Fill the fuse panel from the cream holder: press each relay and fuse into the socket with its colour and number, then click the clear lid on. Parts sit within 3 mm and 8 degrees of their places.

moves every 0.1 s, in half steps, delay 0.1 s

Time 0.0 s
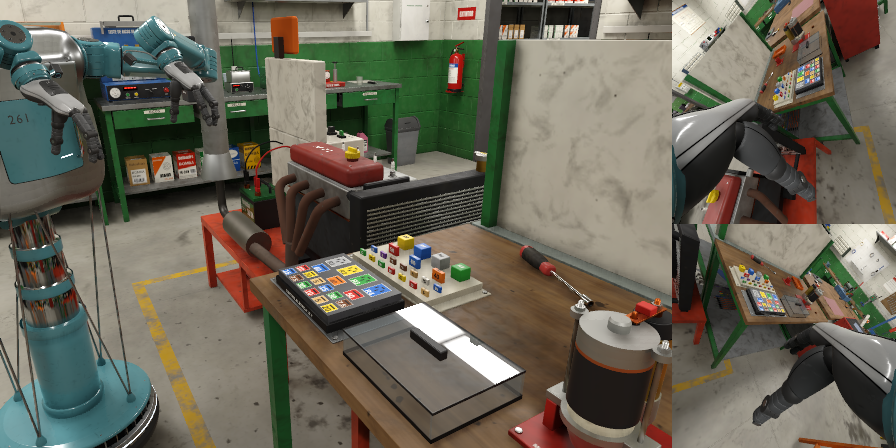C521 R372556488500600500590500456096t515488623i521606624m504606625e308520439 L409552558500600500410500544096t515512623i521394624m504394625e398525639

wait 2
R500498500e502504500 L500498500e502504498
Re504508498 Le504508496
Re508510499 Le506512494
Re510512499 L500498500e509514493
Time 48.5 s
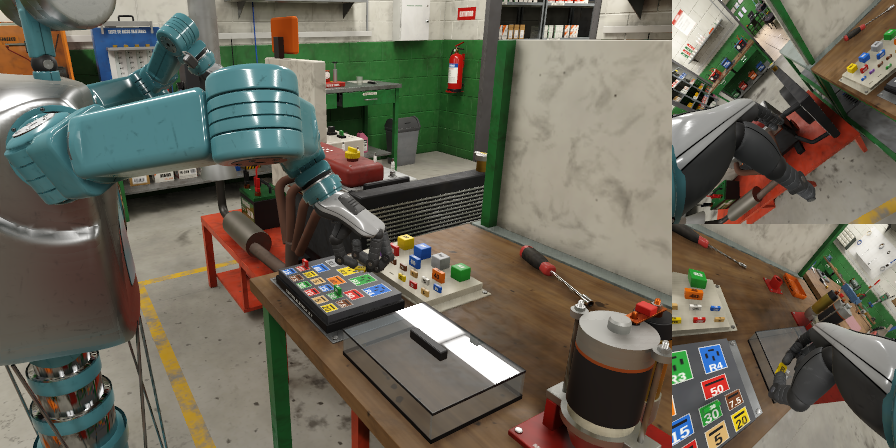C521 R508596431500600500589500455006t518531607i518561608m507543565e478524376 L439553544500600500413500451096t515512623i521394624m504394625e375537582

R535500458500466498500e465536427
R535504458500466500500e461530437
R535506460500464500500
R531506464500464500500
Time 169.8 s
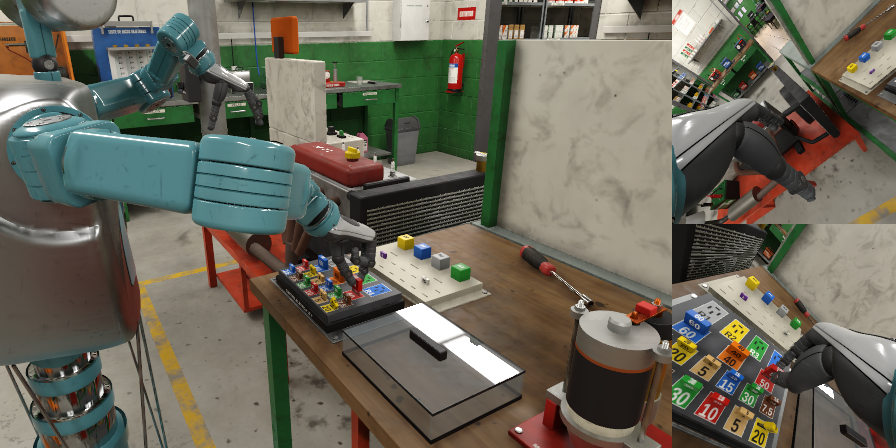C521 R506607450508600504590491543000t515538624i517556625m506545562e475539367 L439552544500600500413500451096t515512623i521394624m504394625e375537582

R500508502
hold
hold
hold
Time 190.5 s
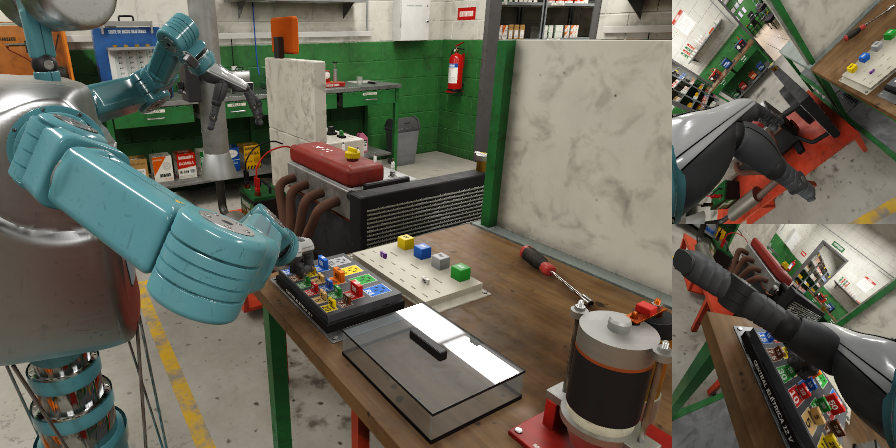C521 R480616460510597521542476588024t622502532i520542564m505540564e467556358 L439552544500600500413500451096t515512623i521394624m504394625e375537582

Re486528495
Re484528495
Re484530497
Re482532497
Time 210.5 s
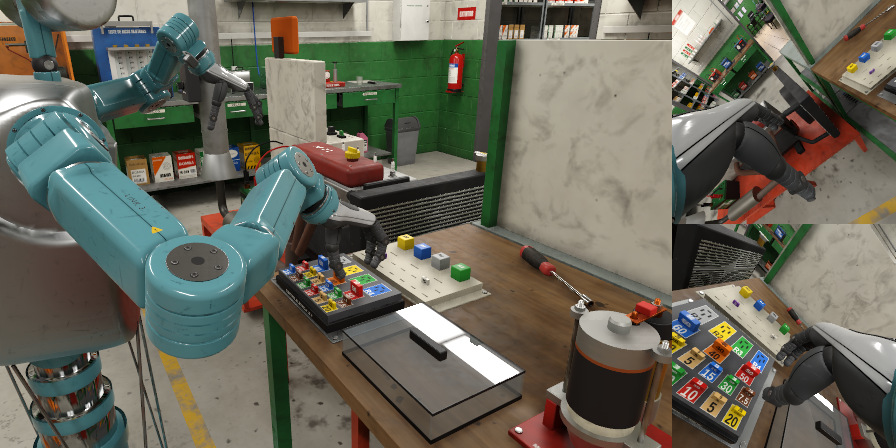C521 R506597443512599507586486549044t515515625i524573625m506574625e463564357 L439552544500600500413500451096t515512623i521394624m504394625e375537582

Rt500500499i500499500m500498500
R502500502t500501500m500499500
R511500511t501512498i499495499m500495498
R524502524t500501500i500501500m500501500
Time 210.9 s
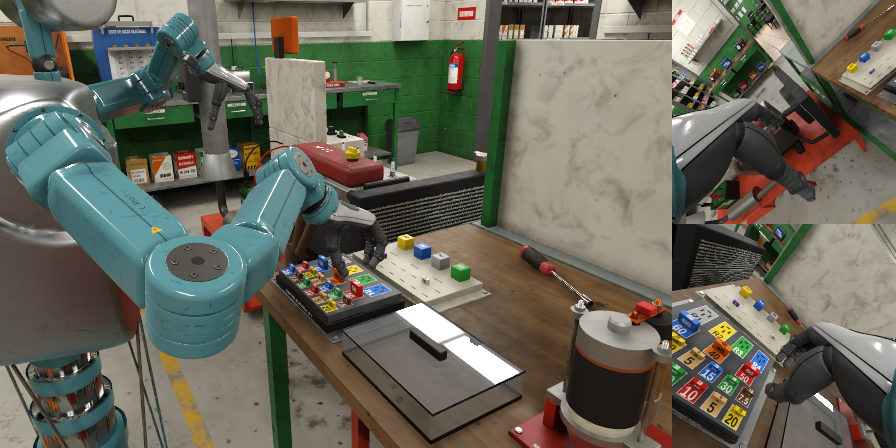C521 R506597443512599507586486549036t515520624i524570625m506571625e463564357 L439552544500600500413500451096t515512623i521394624m504394625e375537582

R545504543t500499500
R562506559t499495501
R571508567
R573510570500500500500e533530591
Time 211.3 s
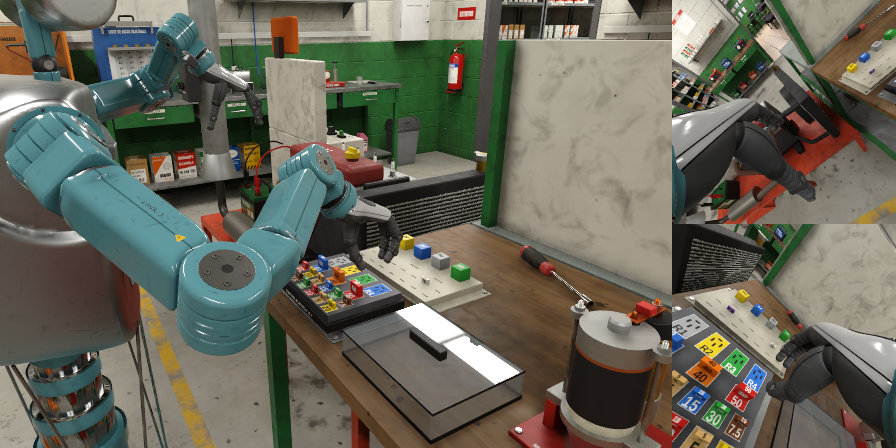C521 R515598452511599507586487549034t515522624i524571625m506572625e469570368 L439552544500600500413500451096t515512623i521394624m504394625e375537582

R573510570500500500500e531520595
R573512570498500502500e529508594
R575512570
R573516572
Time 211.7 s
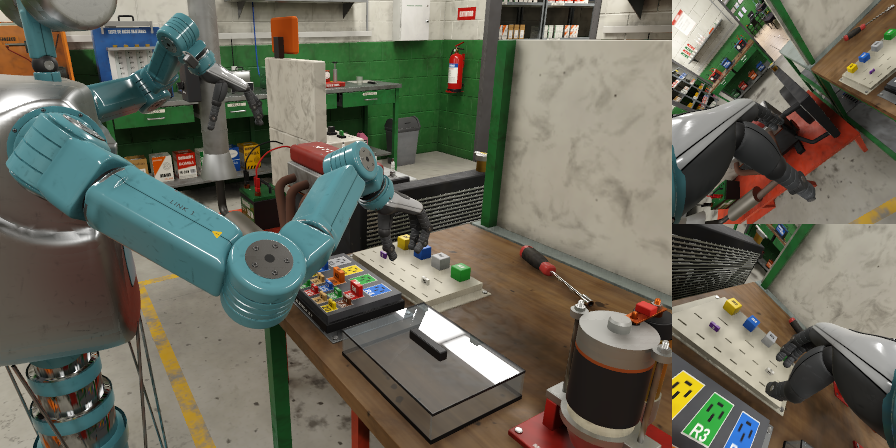C521 R531600466510599506586489549036t515521624i524572625m506572625e476574388 L439552544500600500413500451096t515512623i521394624m504394625e375537582

R573520570500500500500e521474590
R569526565e520462586
R556534550500502500500e511468571
R538544533e500488554
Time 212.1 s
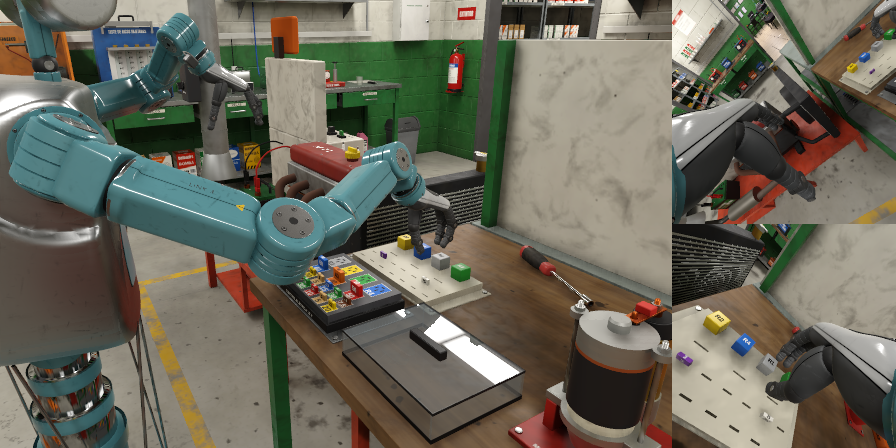C521 R546605481508600505586490549036t515521624i524572625m506572625e480569407 L439552544500600500413500451096t515512623i521394624m504394625e375537582

R519540515e496500528
R506530502e497504508
R502516498e498504498
hold
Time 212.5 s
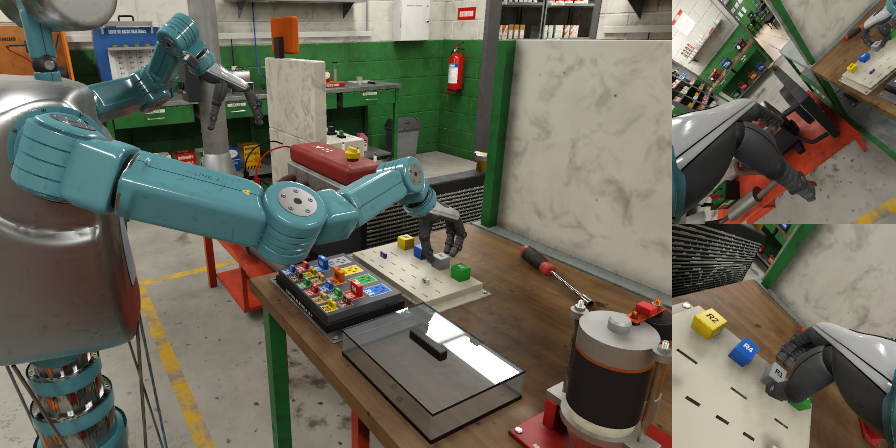C521 R551612486508600505587490549036t515521624i524572625m506572625e480567415 L439552544500600500413500451096t515512623i521394624m504394625e375537582

R500502500
hold
Rt500504500i500498500m500497500
Rt500506500i500496500m500495500
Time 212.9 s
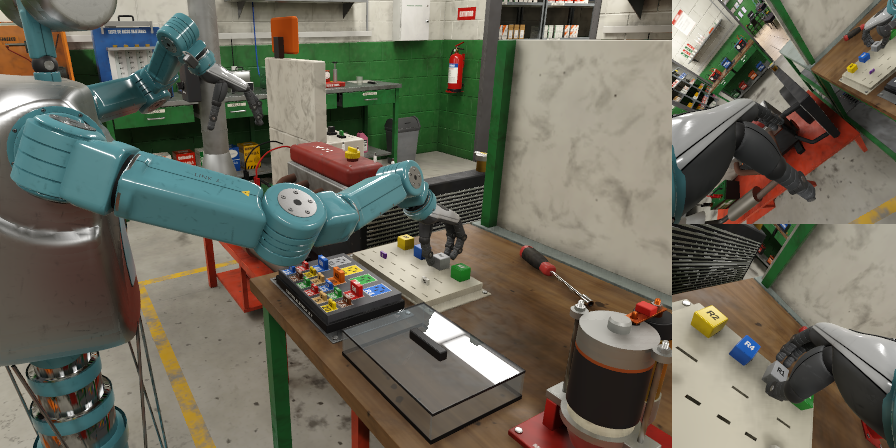C521 R552613486509600505587490549036t515521624i524572625m506572625e480568415 L439552544500600500413500451096t515512623i521394624m504394625e375537582

Ri500496500m500495500
Rt500505500i500496500m500495500
Rt500501500i500496500m500495500
Rt500499500i500498500m500501500
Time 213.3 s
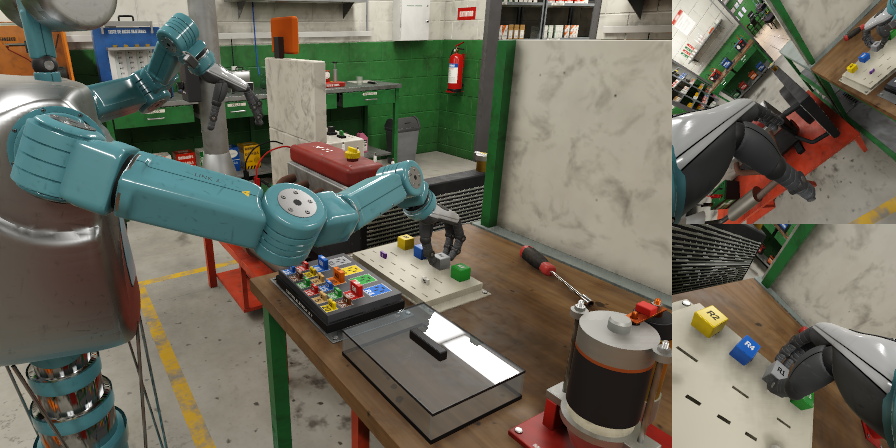C521 R551613486509600505587490549026t515526625i524568625m506567626e480568415 L439552544500600500413500451096t515512623i521394624m504394625e375537582

Rt501512497i499496499m500495498
Rt502525492i499491497m499490495
Rt503533487i498486495m499485493
R500494500
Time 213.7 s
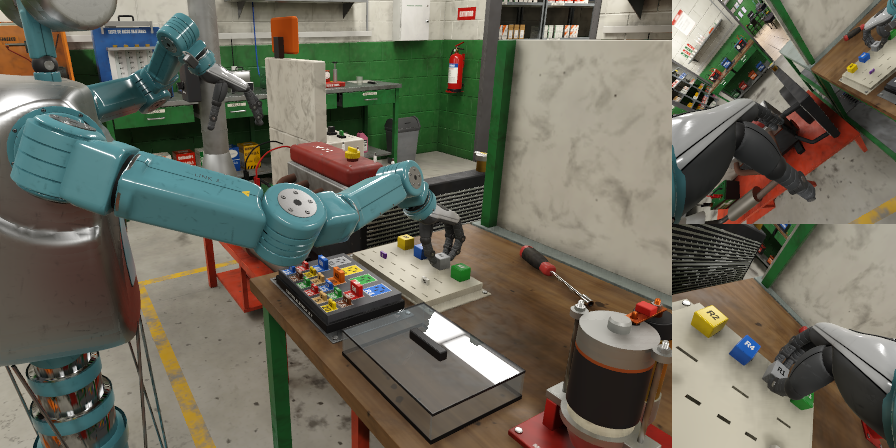C521 R552613486509600505587490549023t515528624i524566625m506566625e480568415 L439552544500600500413500451096t515512623i521394624m504394625e375537582

R500486500i498485495m500485494
R502478500
R500470500
R488460501
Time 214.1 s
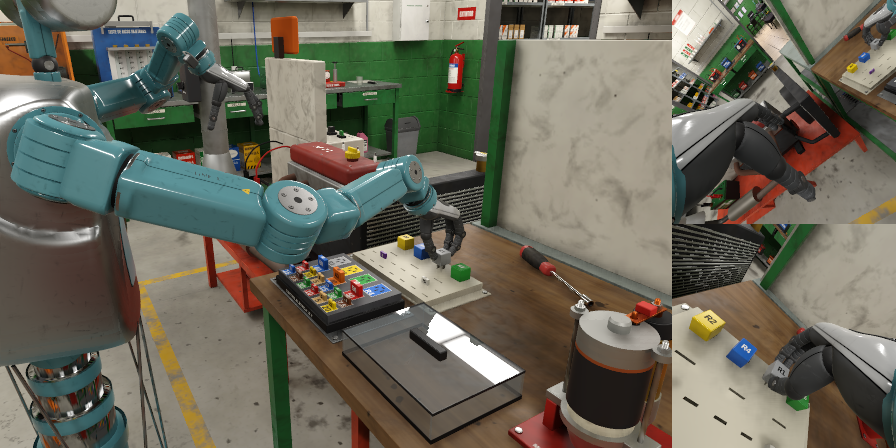C521 R552610486509600505587490549022t515529624i523566625m507566625e481567415 L439552544500600500413500451096t515512623i521394624m504394625e375537582

R472454500
R444462498
R416476500
R404492499
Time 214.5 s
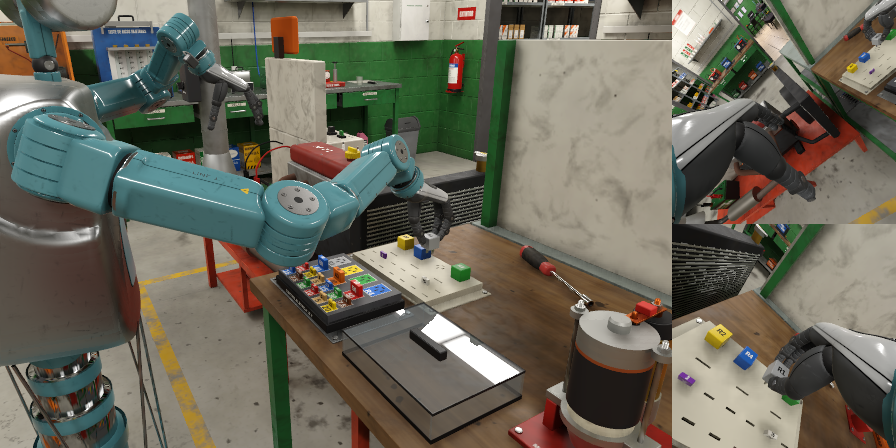C521 R543602486509599505587490549022t515529624i523566625m507566625e482565410 L439552544500600500413500451096t515512623i521394624m504394625e375537582

R402498499
R400502499
R400500501e489522481
R400502501
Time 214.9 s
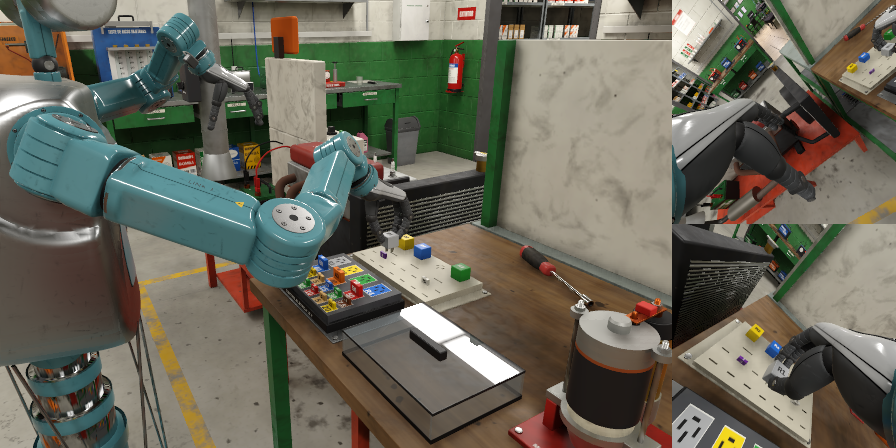C521 R524601486509599505587489549022t515529624i523566625m507566625e480569401 L439552544500600500413500451096t515512623i521394624m504394625e375537582

R404504501
R416510500
R434514499
R464520499
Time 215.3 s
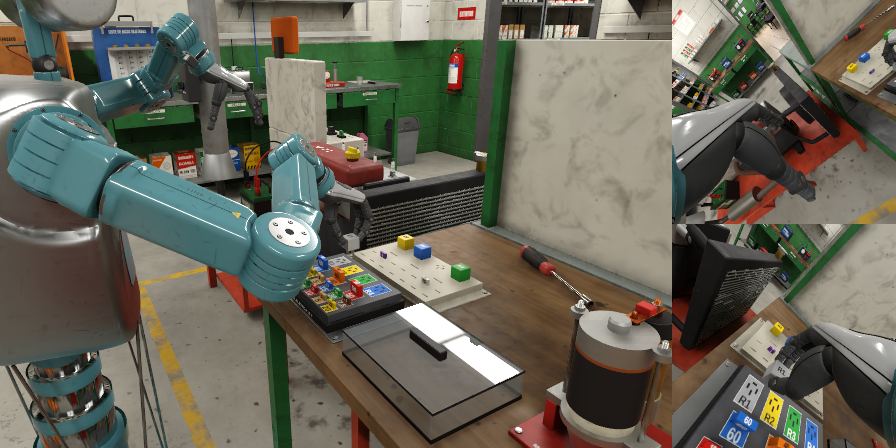C521 R502602485509599505587489548022t515529624i523566625m507566625e478573399 L439552544500600500413500451096t515512623i521394624m504394625e375537582

R488524501
R498522502
R500522500
R500520500
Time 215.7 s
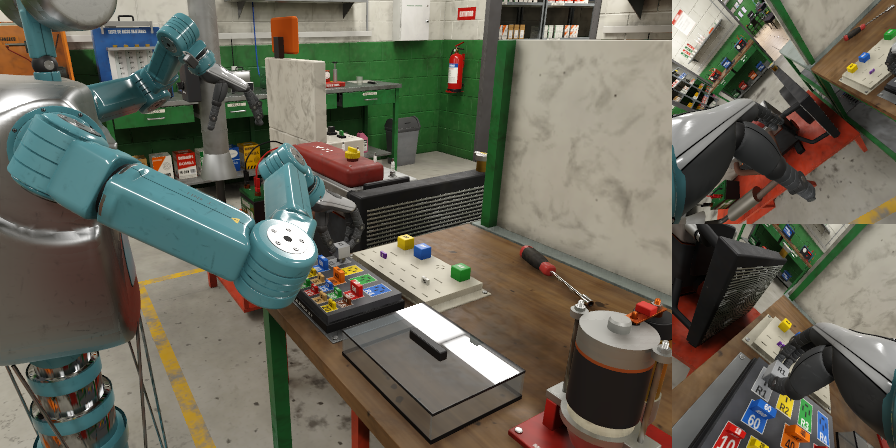C521 R499607486509600505587490549022t515529624i523566625m507566625e477575399 L439552544500600500413500451096t515512623i521394624m504394625e375537582

R502518500
hold
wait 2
R504512498t505537484i498482494m498481492
Rt505538482i498481493m498480491
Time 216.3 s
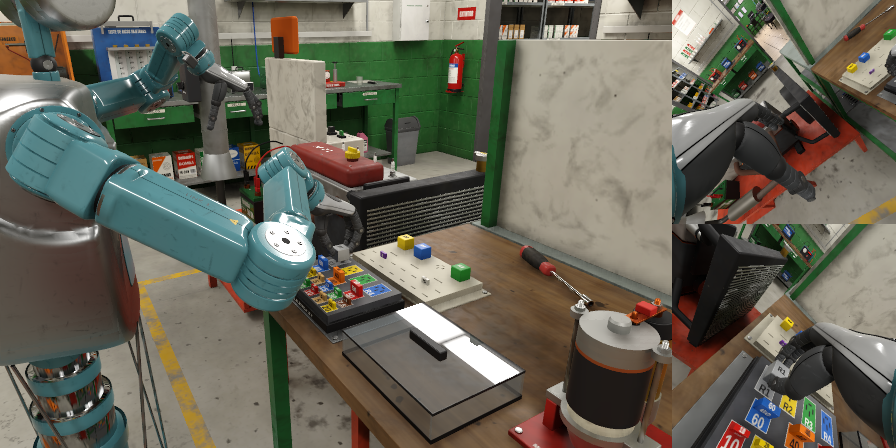C521 R499608486509599505587490549022t515529624i523566625m507566625e477576399 L439552544500600500413500451096t515512623i521394624m504394625e375537582

R502518496
R500524496
R500530494
R500534494
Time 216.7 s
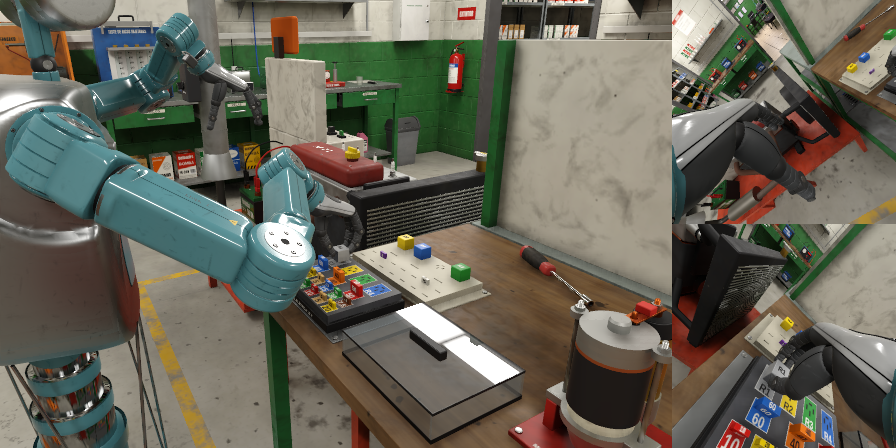C521 R499608486509599506587489549021t515529624i524566625m505566625e476576398 L438552544500600500413500451096t515512623i521394624m504394625e375537582

hold
hold
R500514498t502521493i498490497m500490496
R500502500t500499500i500499500m500499500
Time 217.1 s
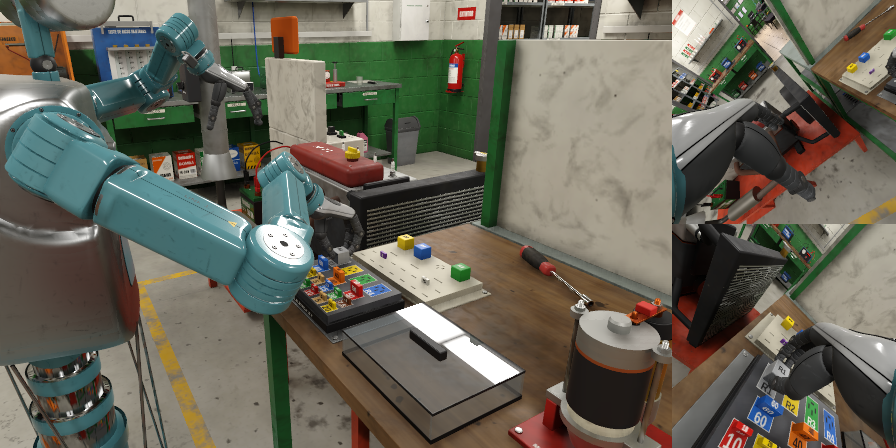C521 R499609485509599506587489549021t516530624i524566625m505566625e476577398 L438552544500600500413500451096t515512623i521394624m504394625e375537582

R500500500i500501500m500501500
R500500500t500499500i500501500
R498496500t500499500i500502500m500502500
R500490500t500498500i500502500m500502500
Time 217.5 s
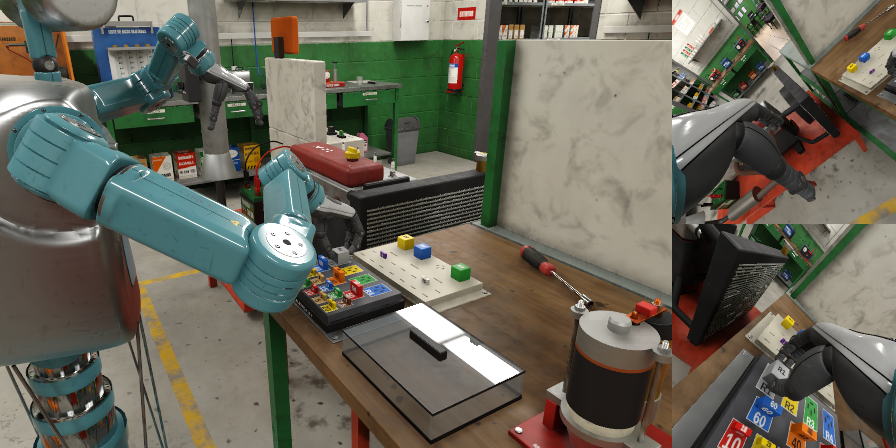C521 R499609485509600505587490549026t515527624i524568625m506568625e477576398 L439552544500600500413500451096t515512623i521394624m504394625e375537582

R504466502t500494500i500505500m500504500e506492506
R512444507t500495500e511482515
R536440525i500502500m501502500e516472533
R563446545i500499500
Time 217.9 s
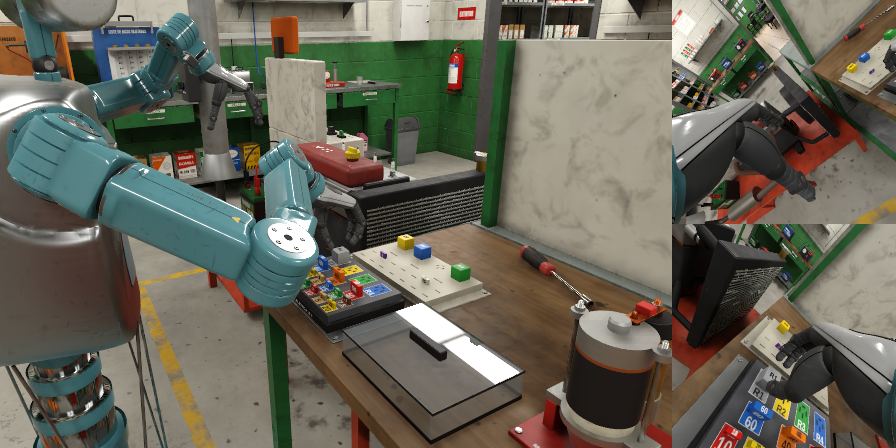C521 R500602486509600505587490549035t515523624i524573625m506572625e478574400 L439552544500600500413500451096t515512623i521394624m504394625e375537582

R580466556
R588488561
R590500563
R590506563
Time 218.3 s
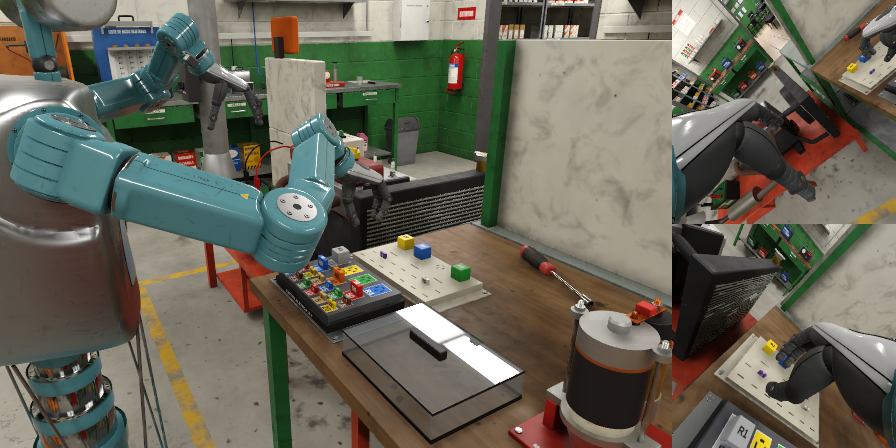C521 R513595495508600504587491549035t515522624i524572625m507572625e481567412 L439552544500600500413500451096t515512623i521394624m504394625e375537582

R584526558
R574548552
R550568534
R525574518e488506529
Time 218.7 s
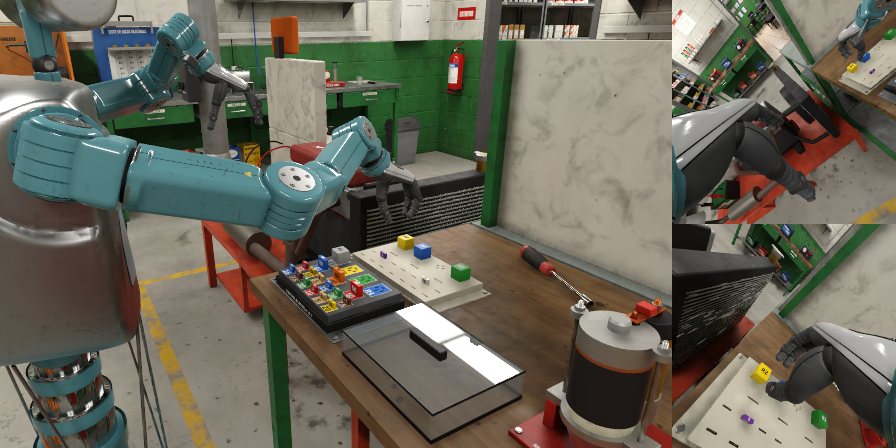C521 R532598508508600504587491549035t515522624i524572625m507572625e479562429 L439552544500600500413500451096t515512623i521394624m504394625e375537582

R510564507e495502510
R504540500e500498502
R502520498
hold
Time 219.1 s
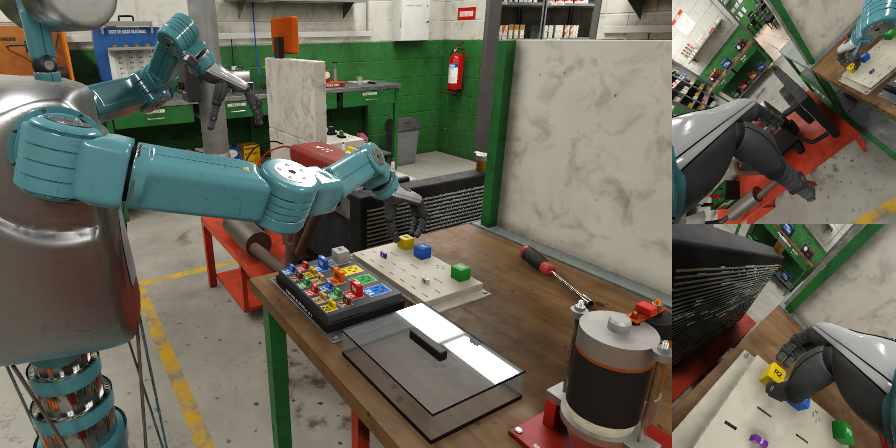C521 R537612512508600505587490549035t515522624i524572625m507572625e477563433 L439552544500600500413500451096t515512623i521394624m504394625e375537582

hold
hold
Rt500502500i500498500m500497500
Rt500504500i500496500m500495500
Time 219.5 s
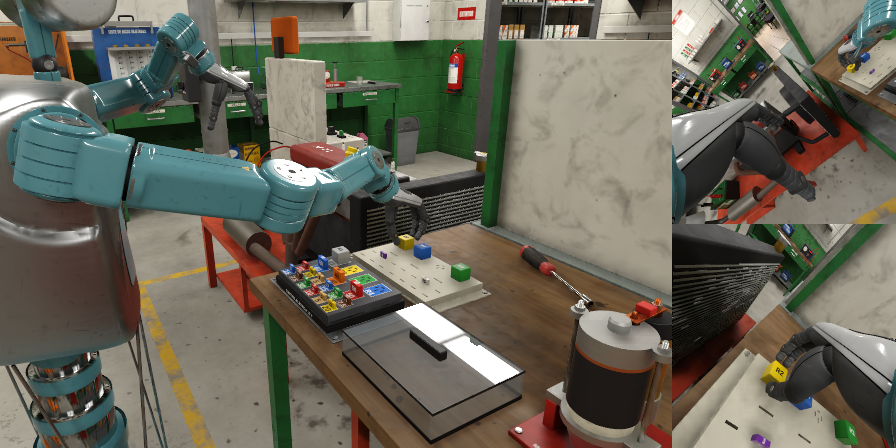C521 R537613512509600505587490549035t515522624i524572625m507572625e477563433 L439552544500600500413500451096t515512623i521394624m504394625e375537582

Ri500496500m500495500
Rt500503500i500496500m500495500
Rt500503500i500496500m500495500
Rt500500501i500496500m500499500
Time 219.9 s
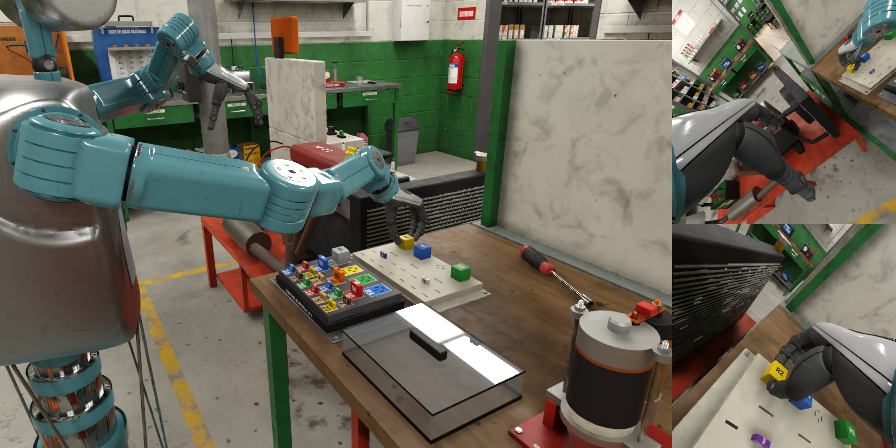C521 R537613512509600505587490549027t515525624i524567625m507566625e477563433 L439552544500600500413500451096t515512623i521394624m504394625e375537582

Rt500498500i500498500
Rt501511498i499496499m499494498
Rt502524493i498491497m499488496
Rt503532488i498486495m499484493
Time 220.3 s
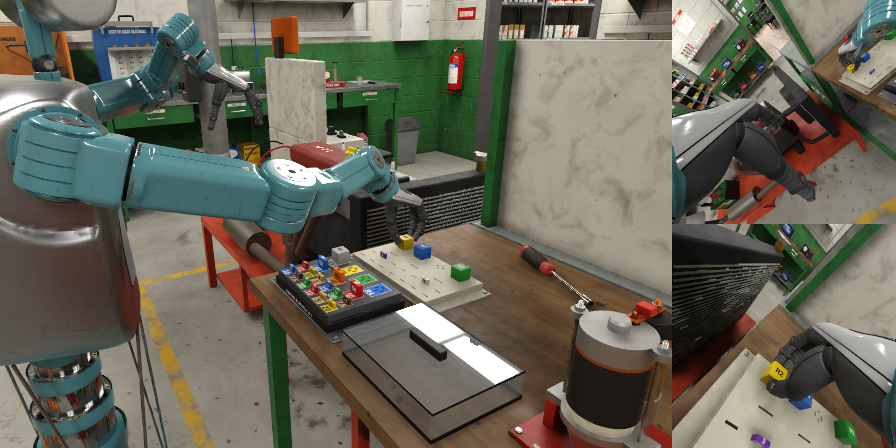C521 R537613512509600505587490549025t515525624i524565625m506565625e477563433 L439552544500600500413500451096t515512623i521394624m504394625e375537582

Ri498486495
R500494502t502531488i498484495m499484493
R500486502
R500478500
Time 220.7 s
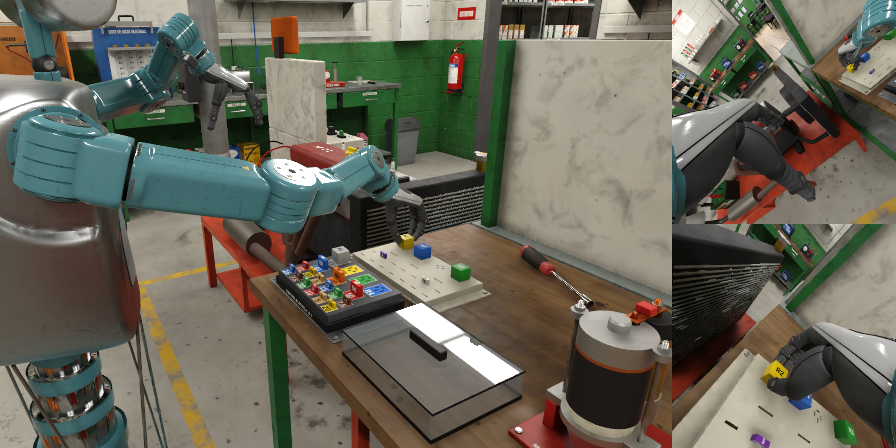C521 R537612512509600505587490549022t516528624i524565625m506564625e477563433 L439552544500600500413500451096t515512623i521394624m504394625e375537582

R498472496
R489458487
R478450474
R458460449
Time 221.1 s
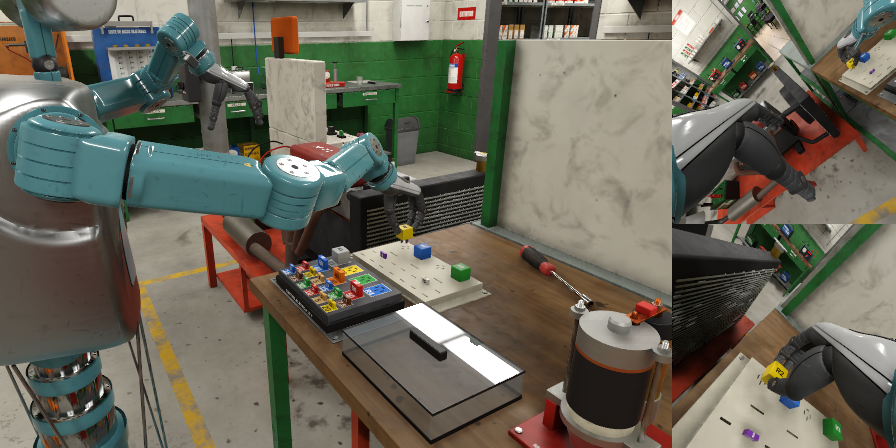C521 R536606511509600505587490549022t515527624i524565625m505564625e479560430 L439552544500600500413500451096t515512623i521394624m504394625e375537582

R439478427
R430494417
R428500416
R426502416
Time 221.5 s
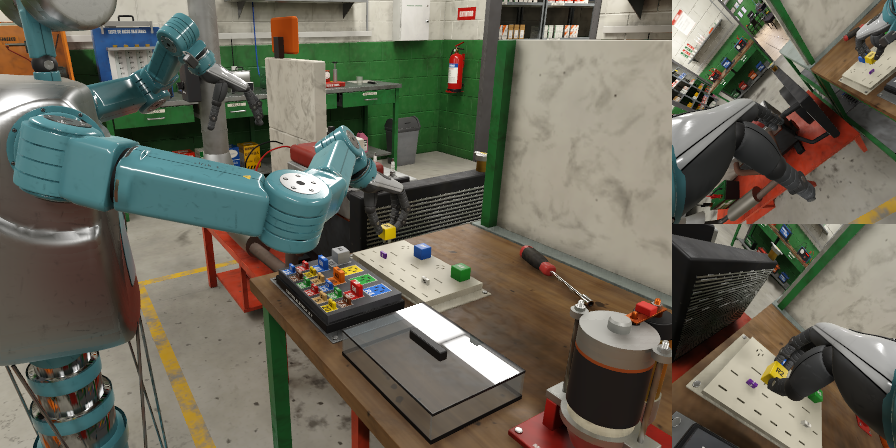C521 R522600495509599505587489549022t515527624i524565625m505564625e483561411 L439552544500600500413500451096t515512623i521394624m504394625e375537582

R428502416
R435508423
R446512438
R469520464
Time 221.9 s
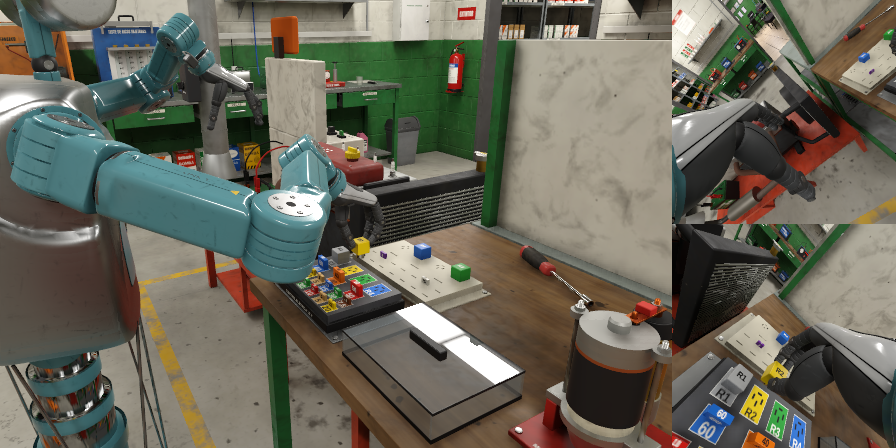C521 R509601480509599505587489549022t515527624i524565625m505564625e481562392 L439552544500600500413500451096t515512623i521394624m504394625e375537582

R489528487
R498528498
R500524500
R500518500
